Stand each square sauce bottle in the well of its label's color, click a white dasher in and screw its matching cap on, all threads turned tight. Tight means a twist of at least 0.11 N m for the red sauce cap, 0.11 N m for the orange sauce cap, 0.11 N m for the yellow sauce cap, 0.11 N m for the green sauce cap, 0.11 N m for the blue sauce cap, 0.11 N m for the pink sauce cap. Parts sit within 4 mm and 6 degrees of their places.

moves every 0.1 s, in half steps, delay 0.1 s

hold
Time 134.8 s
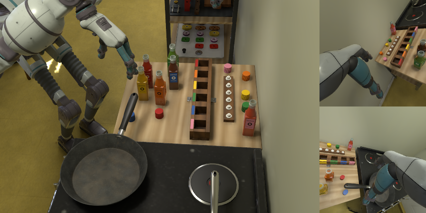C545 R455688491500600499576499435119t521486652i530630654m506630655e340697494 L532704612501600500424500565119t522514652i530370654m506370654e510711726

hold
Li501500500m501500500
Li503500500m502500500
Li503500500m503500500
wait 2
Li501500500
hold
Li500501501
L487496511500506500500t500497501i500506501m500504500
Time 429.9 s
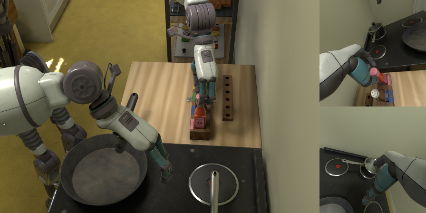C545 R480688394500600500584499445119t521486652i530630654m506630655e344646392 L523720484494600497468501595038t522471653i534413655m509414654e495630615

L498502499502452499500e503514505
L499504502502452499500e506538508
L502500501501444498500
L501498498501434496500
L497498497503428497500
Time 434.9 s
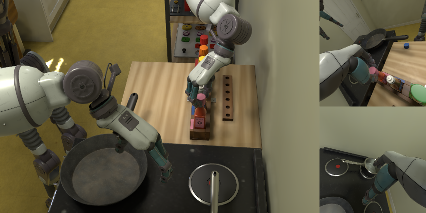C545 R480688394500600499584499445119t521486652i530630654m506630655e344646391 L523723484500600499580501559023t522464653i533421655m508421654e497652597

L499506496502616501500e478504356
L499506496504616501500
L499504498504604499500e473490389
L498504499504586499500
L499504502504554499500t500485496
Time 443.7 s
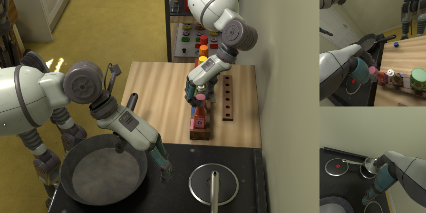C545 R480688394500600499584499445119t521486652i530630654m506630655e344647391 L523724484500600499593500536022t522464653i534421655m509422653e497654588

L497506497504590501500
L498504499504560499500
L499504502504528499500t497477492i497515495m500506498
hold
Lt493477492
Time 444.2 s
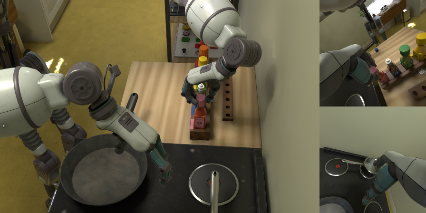C545 R480688394500600500584499445119t521486652i530630654m506630655e344647391 L523724483500600500598500481021t527464653i533420655m509424653e493654566

hold
L499504504500518500500e496494484
L499504504500546500500t492477492m500505498
L499504502502546501500
L500504500502526501500t490478492
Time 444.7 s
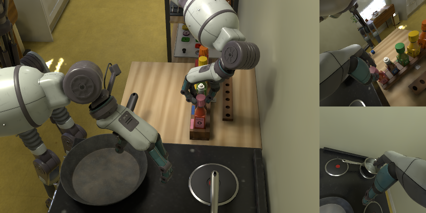C545 R480688394501600500584499445119t521486652i530630654m506630655e344646392 L523724484500600500593500463021t528463653i533421655m508423653e492653563

hold
Lt487478492
Lt491480493i499514495
L499502502t493490497i499507498m501502499
L499500502t500501500i499500500m501500500
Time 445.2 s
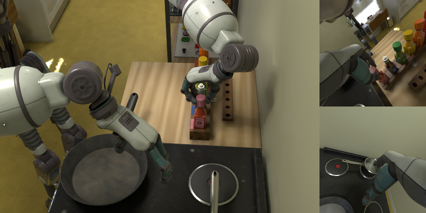C545 R480688394500600500584499445119t521486652i530630654m506630655e344646392 L523724483499600500591501458020t529463652i534421655m508424653e492653560

Li499499500m500499500
Li500499500
Lt499500500i500499500m500498500
Lt498501500i500499500m500498500
L500478500500498500500t497505500i500494500m500493500
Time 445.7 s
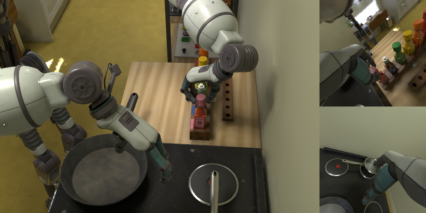C545 R480688394500600500584499445119t521486652i530630654m506630655e344646392 L523724484499600500590501457025t530465653i533418655m508422653e492653561

L500444500500496500500t494511500i500491500m501487501e504468509
L500406500498490501500t493511500m501488501e506450518
L499384502496484501500t495505500m501494501e506444524
L501374502495478503500e507446529
L501372502495476503500t499499501i501500500e505444528
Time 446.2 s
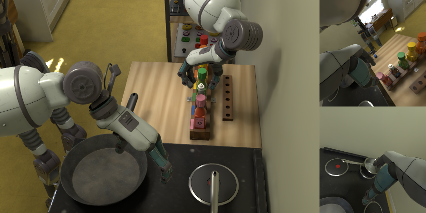C545 R480688394500600500584499445119t521486652i530630654m506630655e344646392 L523703484500600498594500465046t523476653i533409655m509409654e493644564

L502374501493476502500e504446526
L502370499493476502500t499500500e500444525
L494374507493478502500e500446531
L481384518493478502500t499500500e504452547
L457412536493478502500e510464587
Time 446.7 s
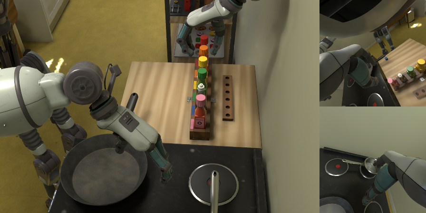C545 R480688394500600500584500445119t521486652i530630654m506630655e344646392 L522670485499600492599500486046t522475653i534409655m509409654e493629572

L429458558493478502500e514486626
L408496573495478503500e515506647
L397502576493476502500e506510649
L386502569493476502500e496510640
L379498559493478504500e487506625
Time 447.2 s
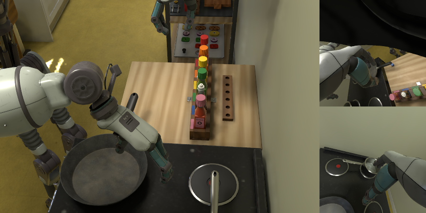C545 R480688394500600500584500445119t521486652i530630654m506630655e344647391 L501661500503599487600498508045t521475653i534409655m509409654e495625603

L372502545493478504500e484506606
L370502532493478502500e483504587
L370506521493478502500e483500570
L372516514493478502500e485500556
L396544510493476502500e488512546
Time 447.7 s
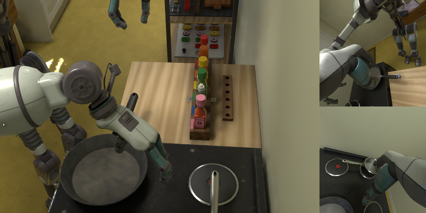C545 R480688394501600500584499445119t521486652i530630654m506630655e343646391 L467661509507598482596499528045t521475653i534409655m509409654e491624629

L439586504492476500500e491530541
L477622502492478500500e496546540
L495638503494478500500e497554534
L501636502494478500500e496552532
L499634502492478498500e495548528
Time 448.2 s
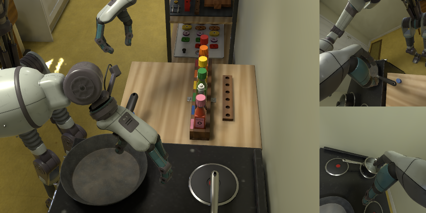C545 R480688394500600500584500445119t521486652i530630654m506630655e344647391 L456687509512597479588499548045t521475653i534409655m509409654e489632640

L496638501493476496500e497548520
L494636500493476494500e499548512
L496634501493478494500e499546504
L498638501495478497500e502550501
L498638501495478497500e503556495
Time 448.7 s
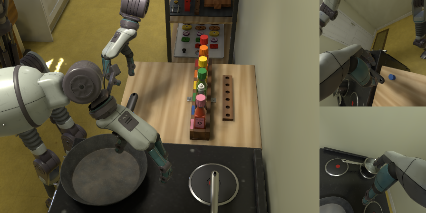C545 R480688394500600500584499445119t521486652i530630654m506630655e343646391 L456721509520595477575500566045t521475653i534409655m509409654e488643644

L498636499495478495500e503564490
L498622491495480495500e503570482
L504594476495482495500e505564472
L505564474497488495500
L503532482
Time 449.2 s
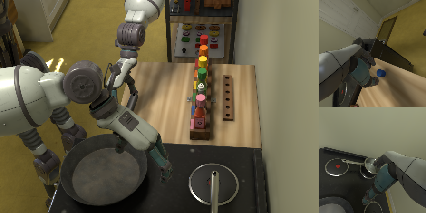C545 R480688394500600500584499445119t521486652i530630654m506630655e344646392 L457751506528594479562500579045t521475653i534409655m509409654e489659639

hold
L499504502498500499500
L499502502
hold
L500506500t500496500i500505500m500503501
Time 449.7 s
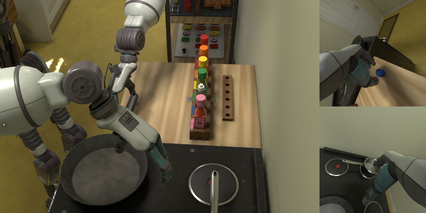C545 R480688394500600500584499445119t521486652i530630654m506630655e344646391 L457753505529593478561500579045t521475653i534409655m509409654e490663638

L500518500t500494500i500507500m500504501
L500528500i500507500m500505500
L500536500t500495500i500507500m500506500
L502536501t500496500i500507500m500506500
L499530502t500495500i500507500m500506500
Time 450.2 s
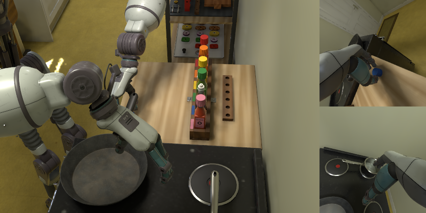C545 R480688394500600500584499445119t521486652i530630654m506630655e344646391 L458759505529593478561500579031t521468653i534419655m509416655e490666637

L500520500t500495500i500507500m500506500
Lt500500499m500501499
L500504500t500494498i499503498m500503498
Lt501487497i499505498m500505498
Lt502484497i499505498m500507498
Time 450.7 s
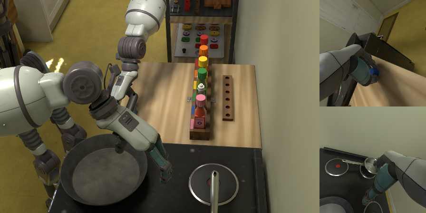C545 R480688394500600500584499445119t521486652i530630654m506630655e344646391 L458762505529593478561500579024t521467653i534425655m509420654e489668636

Lt502488497i499504498m500505498
Lt502488497i499506498m500507497
Lt501488497
L498488506
L493460519t501487497
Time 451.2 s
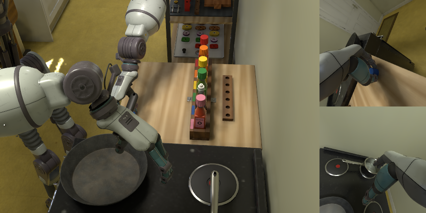C545 R480688394500600500584499445119t521486652i530630654m506630655e344646391 L458762505529593478561500579022t522465653i534425654m509420654e489668636

L489430534
L485408548e485442558
L486394544t501485496i498507498m499508497
L494382523
L508378502
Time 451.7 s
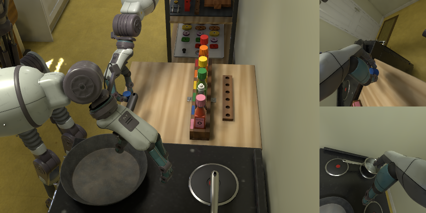C545 R480688394500600500584499445119t521486652i530630654m506630655e344647391 L454741514529593477561500579022t522465653i534425655m509420654e486658648

L525380492
L541392486501488502500e495446509
L552414485501462502500e498460499
L556442484502440501500e505488489
L556464484502426499500
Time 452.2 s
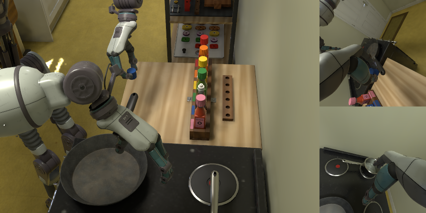C545 R480688394500600500584499445119t521486652i530630654m506630655e344646391 L463714512531594484546500589022t522465653i534425655m508420654e484644653

L559476480501420498500
L564482478499414498500
L568492477501410498500
L570496477501410498500e533500405
L572498478501408496500e532496395
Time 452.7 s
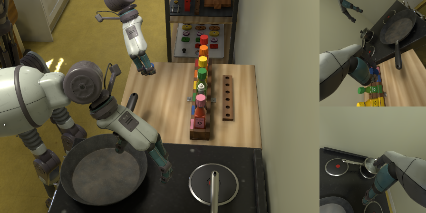C545 R480688394500600500584499445119t521486652i530630654m506630655e344647391 L480709509533594510472499596022t522465653i534425655m508420654e490646640

L572500478501408496500e527498389
L572502478501408496500e524504386
L574502480503408497500e519506389
L575502481503408497500e512508392
L575502481503410497500e507480394
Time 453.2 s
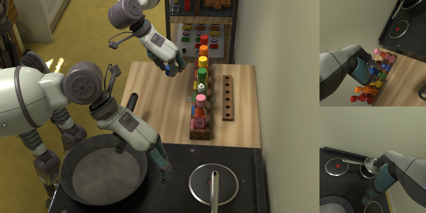C545 R480688394500600500584500445119t521486652i530630654m506630655e344647391 L499709505514594531410499544022t522465653i534425655m508420654e496646614

L575508483503410497500e501442395
L574510485503408497500e493424395
L574508485503408497500e485420395
L572516486502410499500e480432395
L565528490502416499500e479450401
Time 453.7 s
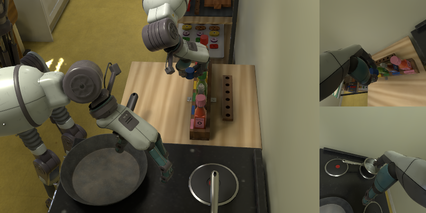C545 R480687394501600499584499445119t521486652i530630654m506630655e343646392 L517710501486593533407499463022t522465653i534425655m508420654e496633587

L547528494501432496500e481476423
L528524497501450496500e490502454
L510516501501474498500
hold
hold
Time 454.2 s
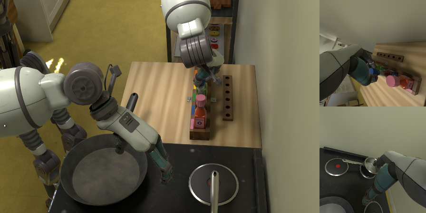C545 R480689394500600500584500445119t521486652i530630654m506630655e344647391 L525717500473593524434500425022t522465653i534425655m508420654e493629571

hold
L498504499
hold
Lt500485496
L500502500
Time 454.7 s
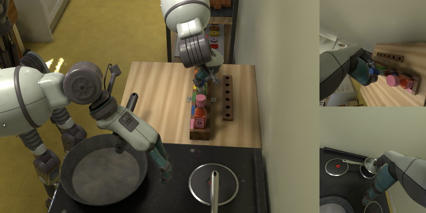C545 R480688394500600500584499445119t521486652i530630654m506630655e344647391 L525716500474593524434500425022t522465653i534425655m508420654e493629571

hold
hold
hold
L502504499499500498500
L507510498497500497500
L506516500
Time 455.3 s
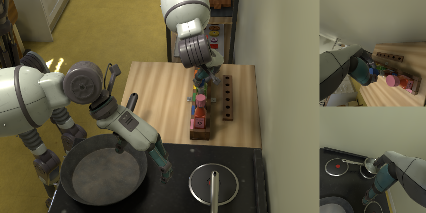C545 R480688394500600500584499445119t521486652i530630654m506630655e344646391 L525717500474594524434501425022t521465653i534425655m508420654e493629571

L502516499
L500516500
L500516500
L500516500
L498514499500506500500
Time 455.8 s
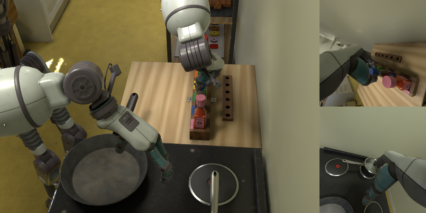C545 R480688394500600500584499445119t521486652i530630654m506630655e344646391 L526721500475594523434500425022t521465653i534425655m508420654e493631571

L497508497500532500500
L495506497498562499500e501472527
L491506495498590499500
L488506497498610499500e506456572
L485508500498618499500e506462593
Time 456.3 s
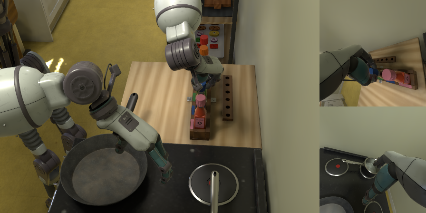C545 R480688394501600500584499445119t521486652i530630654m506630655e344646392 L526722499486594531410500457022t520465653i533425655m508420654e494627576

L484506504498620501500e506468611
L488506507498620501500e503482629
L489506510498620501500e499496634
L489506510498616501500e493502635
L491506512497610503500e489502621
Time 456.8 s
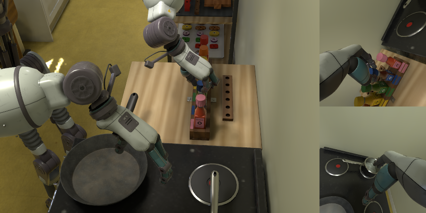C545 R480688394500600500584499445119t521486652i530630654m506630655e344646392 L524723499521594528419500559022t520465653i533425654m508420654e494620603

L495504511497592503500e486496591
L497506510497570503500e488488555
L498506506497556503500e488476528
L498506506498554501500
L498506506499550502500
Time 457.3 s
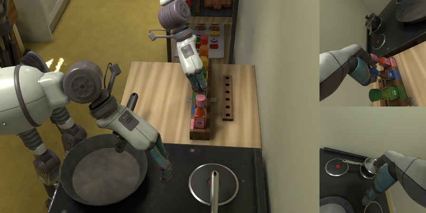C545 R480688394501600500584499445119t521486652i530630654m506630655e344646391 L523723500534594506483500599022t520465653i533425654m508420654e491616622

L503504505499538502500
L505504503499526502500e493470481
L504504501500522500500
L502504501500524500500
L501506502499524502500
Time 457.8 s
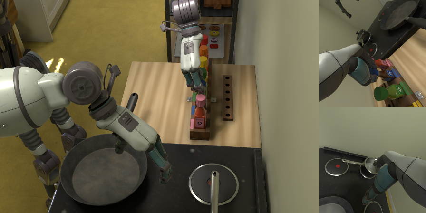C545 R480688394500600500584499445119t521486652i530630654m506630655e344647391 L523723501534594494516500599022t520465653i533426654m508420654e488608620

L503506505499524502500t503484496
L503504505499524502500
L503504503499524502500
L501506502500526500500
L501506502500532500500
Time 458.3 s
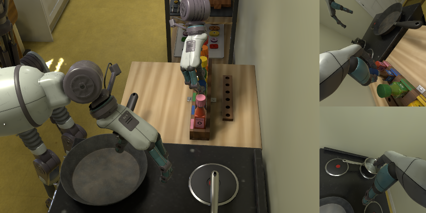C545 R480688394500600500584499445119t521486652i530630654m506630655e344646391 L523723501531594488536500593022t521465653i533426654m508420654e491626630

L503506505499548502500e507566506
L505506505498560501500
L507506506498564501500
L507506504499576502500e516542446
L510506503502594501500e521532413
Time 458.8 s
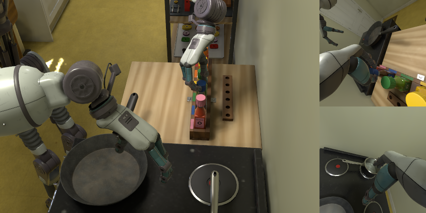C545 R480688394500600500584499445119t521486652i530630654m506630655e344646392 L523723502523594475573500569022t521465653i533426654m508420654e493641630

L511506499502608501500e523528382
L511506497502616501500e519522360
L512506495502610501500e511512358
L510506494502594501500e503506372
L505506495504566501500e499504409
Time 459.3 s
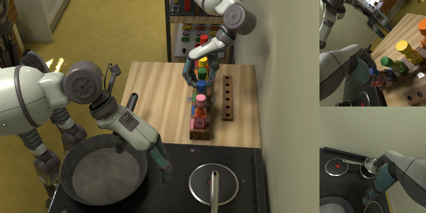C545 R480688394500600499584499445119t521486652i530630654m506630655e344646392 L525723503494594466598500482022t521465653i533425654m508420654e497647603

L501504498504532499500
hold
hold
hold
hold
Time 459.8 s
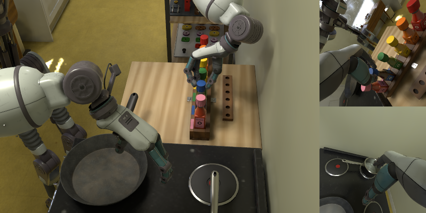C545 R480687394501600500584499445119t521486652i530630654m506630655e344647391 L525723503484594470589500454022t521465653i533425654m508420654e498647591

hold
L499502498t501492498i500503499m500504499
Lt499500500i500501500m500501500
Lt500501500i500499500m500499500
L500502500
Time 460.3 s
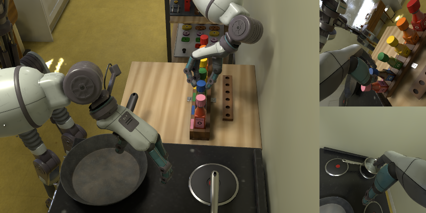C545 R480688394500600500584499445119t521486652i530630654m506630655e344647391 L525723502484594471589500454024t521467653i534425655m508419654e498647591

Lt500500499i500498500m500499500
L498500499500496500500t500501500m500499500
L496498499502472501500t500505500i500494500m500495500
L494496500504444499500t501506501i500491500m500493500e501492560
L493492502507418498500i500491500m501496500
L491484502506400500500t500501500i500495500e494478608
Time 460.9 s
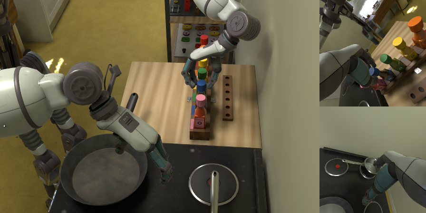C545 R480688394500600500584499445119t521486652i530630654m506630655e344647391 L525723502493595470598500480037t521472653i534417655m508413654e498647597

L491488502508392502500t500499500e489476611
L492490498507392504500t500498500e485470602
L493494494505398505500e483468587
L496496493503402505500e484462568
L498496493503412505500
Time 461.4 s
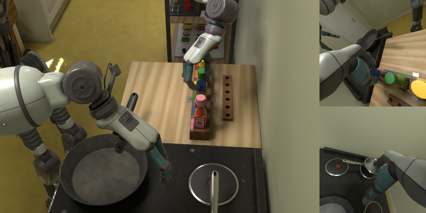C545 R480688394500600500584499445119t521486652i530630654m506630655e344646392 L524720502516597483574500567037t521471653i534414655m509413654e495639622

L497498495500424506500e486446529
L499498496499432504500
L501498496499440504500
L499500496499452504500e490432483
L499500498499462502500
